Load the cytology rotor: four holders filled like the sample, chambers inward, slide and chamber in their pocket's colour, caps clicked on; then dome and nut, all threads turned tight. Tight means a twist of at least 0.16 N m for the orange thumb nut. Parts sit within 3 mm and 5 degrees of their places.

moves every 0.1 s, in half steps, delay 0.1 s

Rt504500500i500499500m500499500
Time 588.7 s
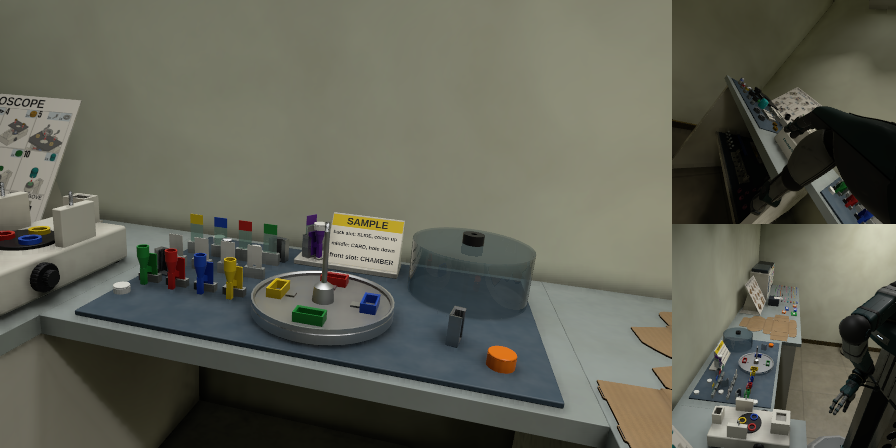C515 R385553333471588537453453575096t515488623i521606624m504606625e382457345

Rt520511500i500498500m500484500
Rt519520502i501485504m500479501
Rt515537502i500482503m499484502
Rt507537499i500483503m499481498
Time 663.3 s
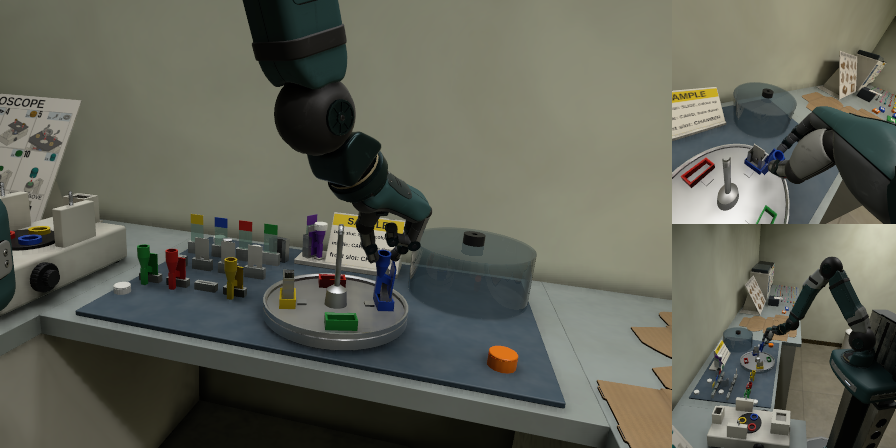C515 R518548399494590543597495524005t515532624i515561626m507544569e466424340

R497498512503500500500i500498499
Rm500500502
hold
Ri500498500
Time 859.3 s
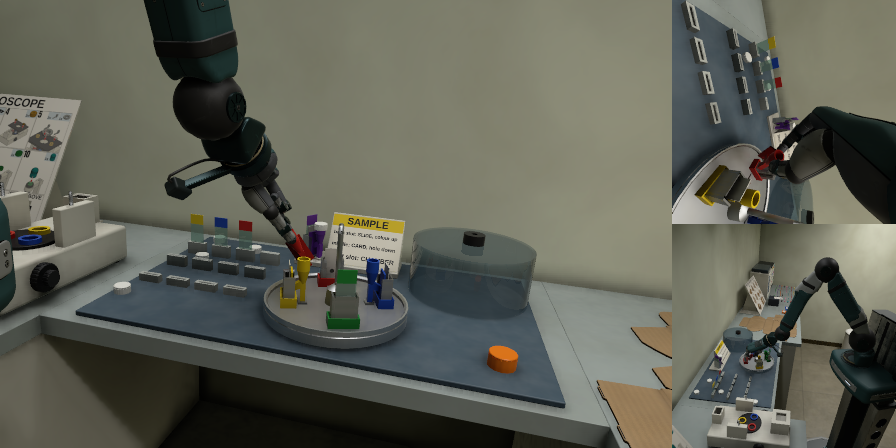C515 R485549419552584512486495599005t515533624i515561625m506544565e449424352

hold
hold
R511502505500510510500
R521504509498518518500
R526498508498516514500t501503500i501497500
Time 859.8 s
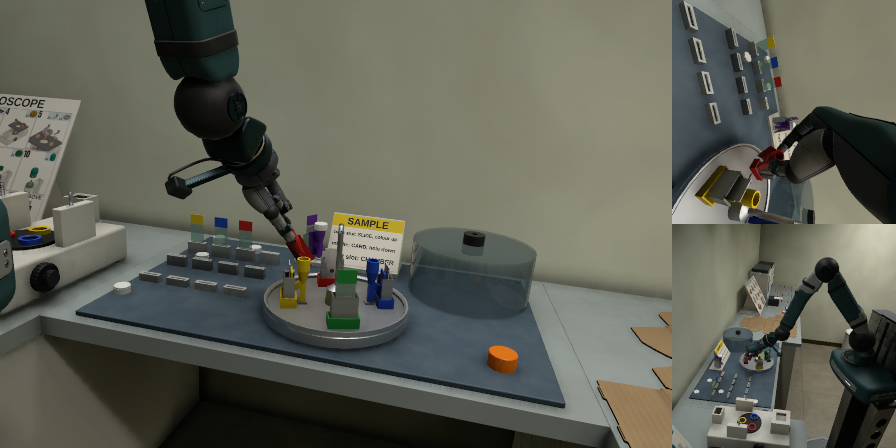C515 R486549419550586511488494599005t515533624i515561625m507544568e450424352

R526492506499510508500t501502500m500499501
R527488503498506501500i500497500m500499502
R528488502i500498499
R526492501498502497500t500502499m500500502
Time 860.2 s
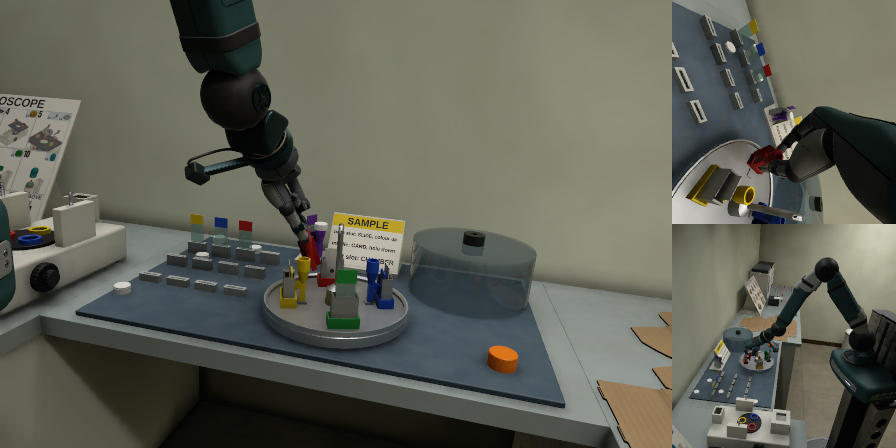C515 R491548421545589505498495600006t516532625i516562626m507544569e452424351

R523494501
Rm500500502
Rt500501500
hold
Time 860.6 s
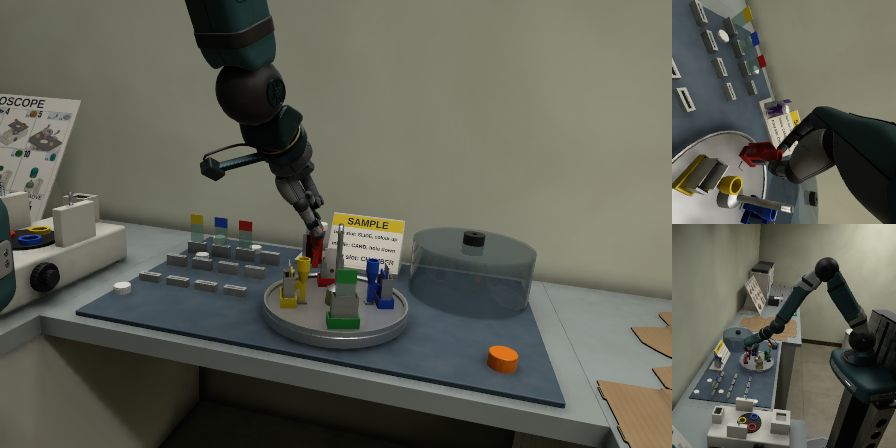C515 R495547421546589504499496600005t516532624i516562625m507543571e453424350

hold
R498494497t500504499i500497499
R496488495t500505499m500500499
R508484497499500498500m500500498
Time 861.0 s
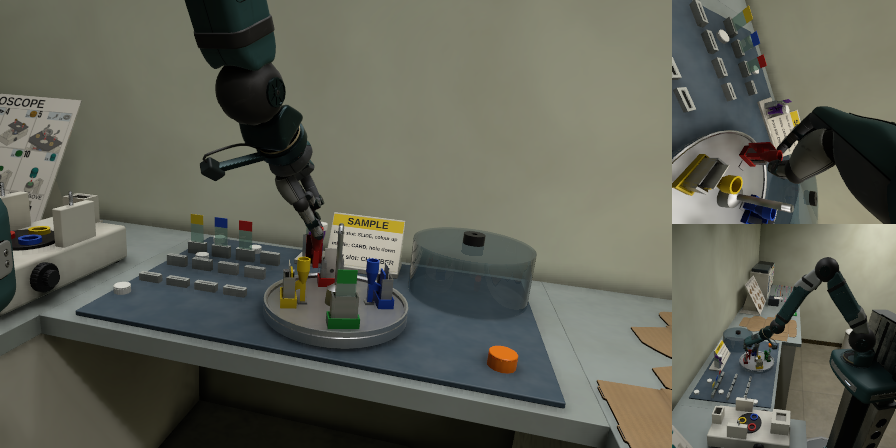C515 R495547421546589504498496600006t515532624i516561625m507543571e453423350

R526486501498502497500i500497499
R535490504498502497500m500500498
R532494504498502497500
R521496502
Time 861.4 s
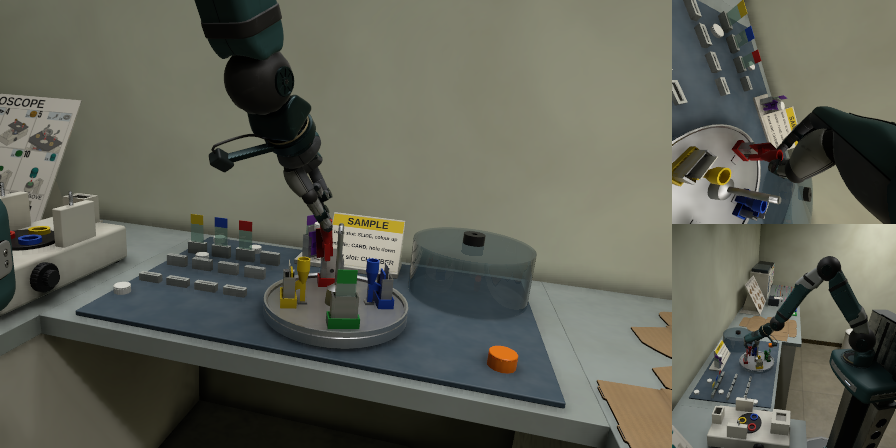C515 R499544421547588503499498600005t515533624i515561625m507543570e453423348

hold
hold
hold
hold
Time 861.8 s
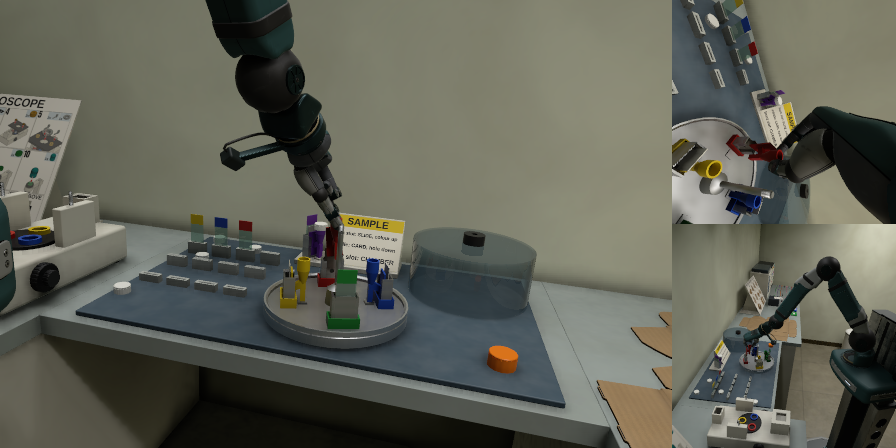C515 R502543421548588502500498600005t515533624i515561625m507543569e454423348

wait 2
R502500499502506506500
R503500500501512512500
R506502501501514514500
R504504499501514514500
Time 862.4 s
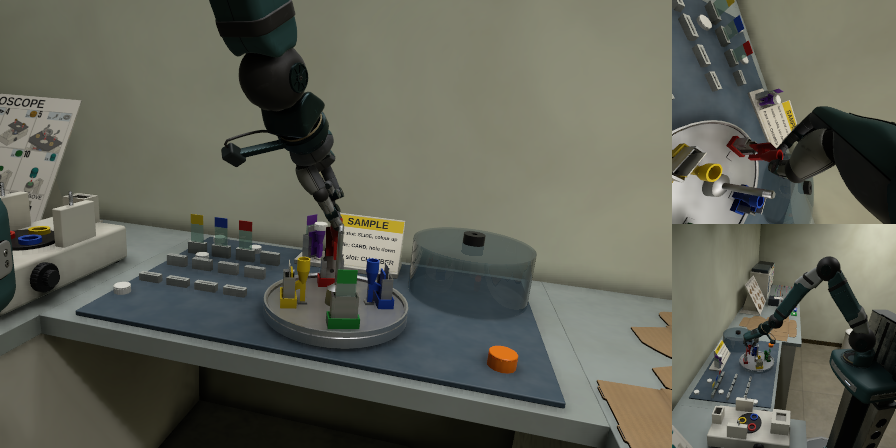C515 R502543421543590500505498600005t515533624i515561625m507543569e454423348

R503508500501510509500
R503510500
R500512500500500500500
R500512500
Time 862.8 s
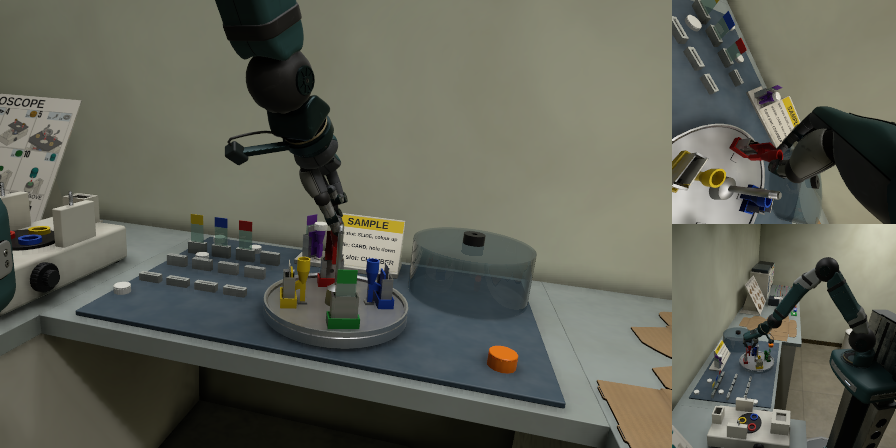C515 R503545421538592498511497599005t515533624i515561625m507543569e455424349

hold
hold
hold
R498508501
R498518501
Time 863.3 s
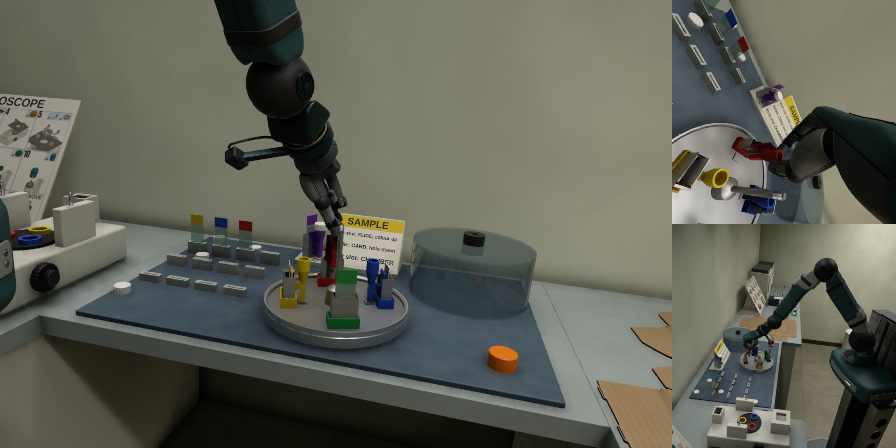C515 R503547421538592498511498599005t515533624i515561625m507543569e456425350

R498522501
R498524501
R500522500
R500516500
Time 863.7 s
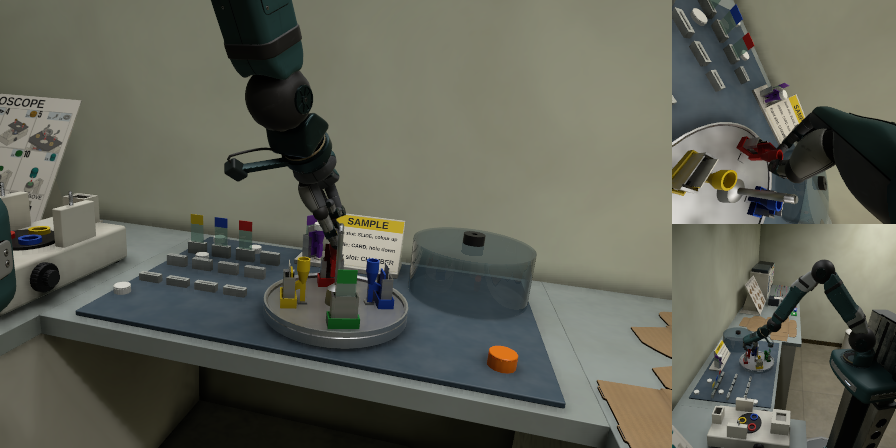C515 R502551421538592498511498599005t515533624i515561625m507543569e457427352

R500508500
hold
hold
Rt501503499i500498500
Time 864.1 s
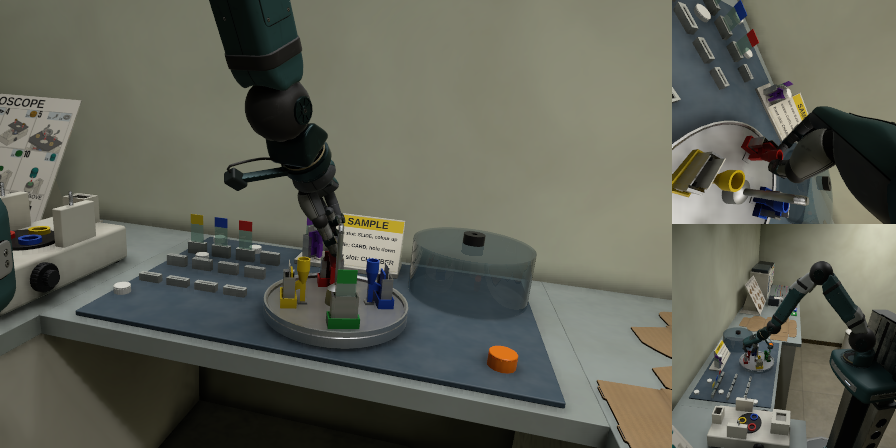C515 R502553421538592498511498599005t515533624i515561625m507543569e458429354

Rt500501500i500499500
R500500500t500499500i500501500
Rt500496500i500503500
Rt500495500i500505500
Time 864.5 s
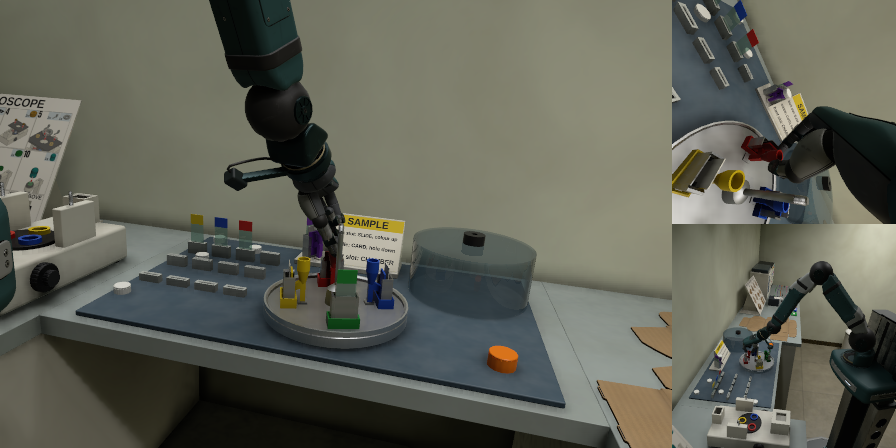C515 R502553421538592498511498599006t515532625i515562625m507543569e458429354

hold
Rt500496500i500502500m500500502
Rt500498500i500501500
Rm500499503
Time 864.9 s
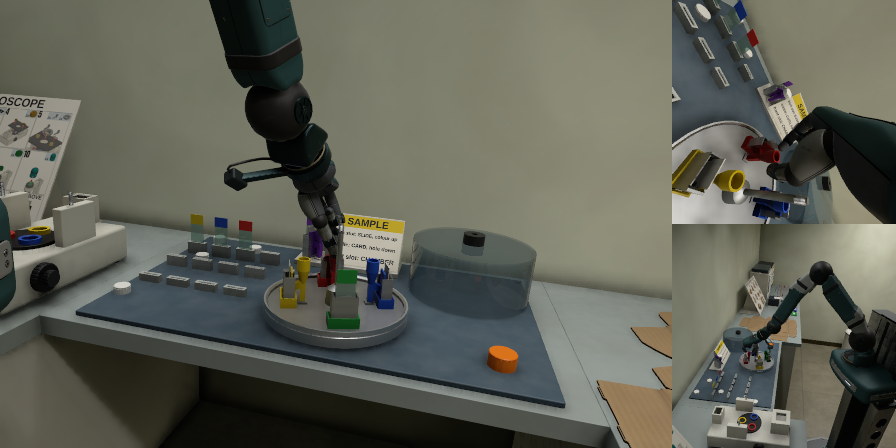C515 R502553421538592498511498599013t515527624i515566625m507543570e458429354

Rm500500502
Ri500501500m499500502
Rm499500502
Rm500500502
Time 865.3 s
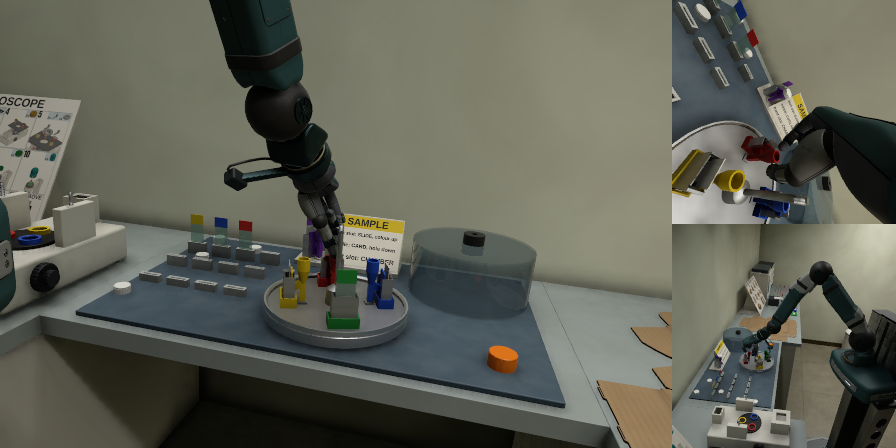C515 R502553421538592498511498599014t515526624i516567625m506543572e458429354

Rm500501502
R500498500m500501501
R500482500
R500464500
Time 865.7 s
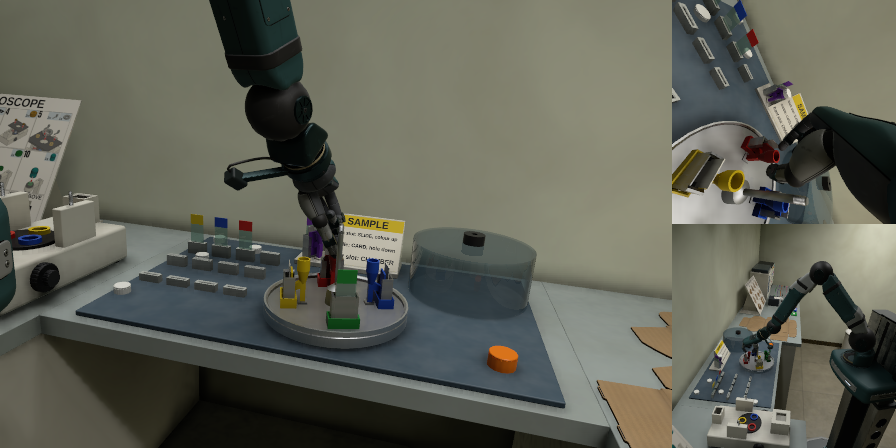C515 R502553421538592498511498599015t515526624i516568625m506543574e458429354

R500454500
R499454498
R500470500
hold
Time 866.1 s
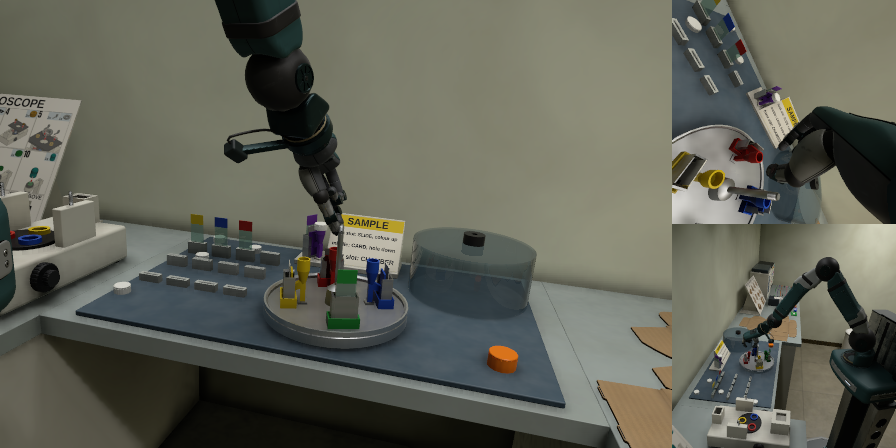C515 R502544421538592498511497599015t515526624i516568625m506543574e455424349

hold
hold
Rt508507500i504496500m500495502
Rt516523495i505481494m500499507
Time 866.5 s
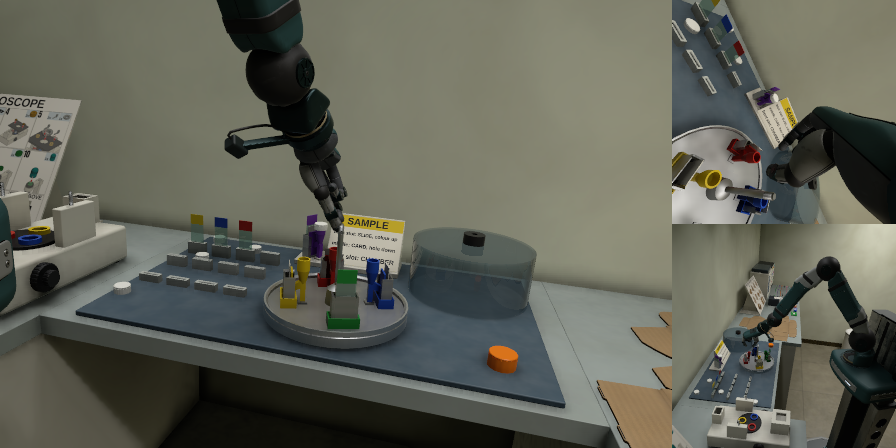C515 R502543421538592498511497599014t515526624i516568625m506543574e455423348

Rt515523495i504481494
Rt513518495i502481493m499501508
Rt509508497i499483490m499499506
Ri499484490m500498506
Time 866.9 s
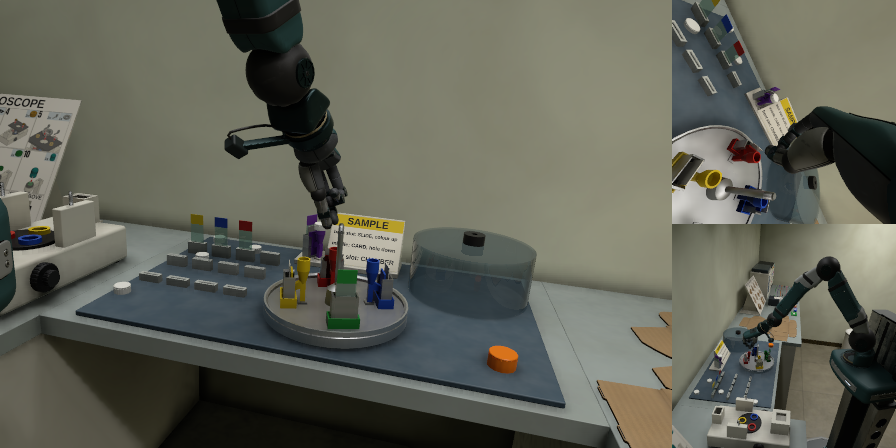C515 R502543421538592498511498599000t533546621i521549620m506542583e455423348

Ri498489491m500499506
Ri499493493m500499506
Ri499496494m500499506
Ri500496494m500499506
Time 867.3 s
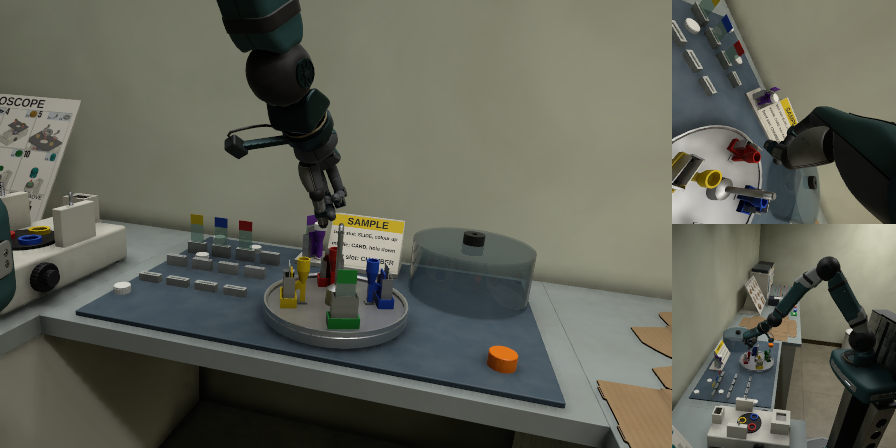C515 R502543421538592498511498599000t537550619i519535609m505540590e455423348

Ri500497494m500500506
Ri500497494m500500506
R497500502500502503500i499497494m500500506
R486500515501508512500i499497494m500501506
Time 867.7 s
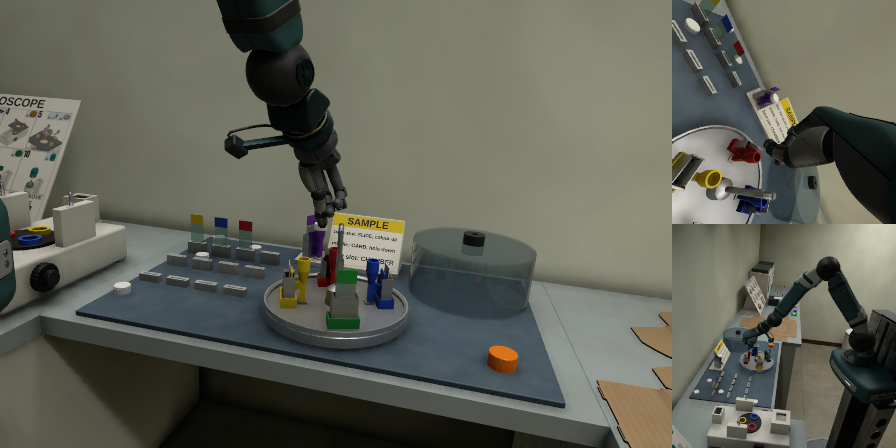C515 R502543421538592498511498599000t538550619i519533604m506539598e455423348

R475498530502518523500i500497493m500501506
R466498542501528536500i500497493m500501506
R463498544500538542500i500498493m500501506
R464498543499542543500i500498493m500502506
